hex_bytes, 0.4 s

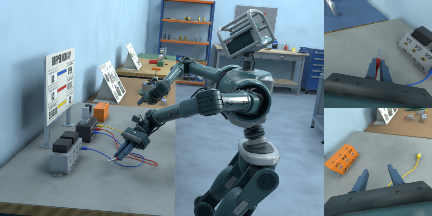R -65 488 1955, -44 58 68, 84 0 55, 55. L -125 533 1269, -58 60 -56, -69 0 72, 12. Base. Camera 608, 2 25 97, 100 -7 0

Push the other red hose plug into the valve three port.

821BD6A055417DCA0E81080DA3D7ED528802A13FFF800800800
